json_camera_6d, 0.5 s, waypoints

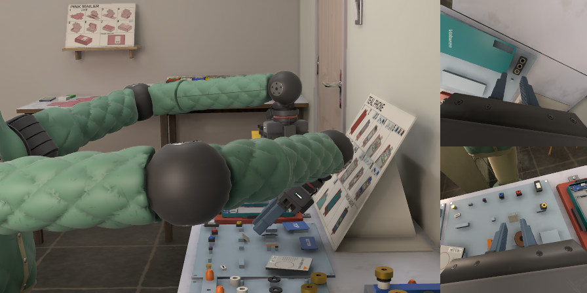R 81 160 1332, -67 72 17, 2 -21 98, 28. L 176 53 1724, 3 99 14, 99 -5 16, 28. Camera 1269, -3 -98 -19
{"right": {"position": [0.081, 0.160, 1.332], "rotation": [-0.739, -0.662, -0.126, 0.020, -0.208, 0.978], "gripper": 0.028}, "left": {"position": [0.176, 0.053, 1.724], "rotation": [-0.164, -0.136, 0.977, 0.986, -0.055, 0.158], "gripper": 0.028}}

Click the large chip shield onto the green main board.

{"right": {"position": [0.057, 0.177, 1.336], "rotation": [-0.743, -0.661, -0.101, 0.020, -0.172, 0.985], "gripper": 0.028}, "left": {"position": [0.176, 0.053, 1.723], "rotation": [-0.164, -0.136, 0.977, 0.986, -0.055, 0.158], "gripper": 0.028}}
